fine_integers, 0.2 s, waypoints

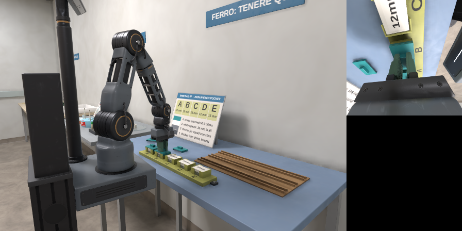R 323 105 54, 1 0 -100, -99 -11 -1, 13. Base. Camera -182 -823 395, 52 84 -17, 85 -53 -2
32279,10469,5359,-23324,20913,-108,1291,0,0,0

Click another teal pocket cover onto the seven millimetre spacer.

32283,10478,5551,-23323,20918,-84,2392,-5,3,-2
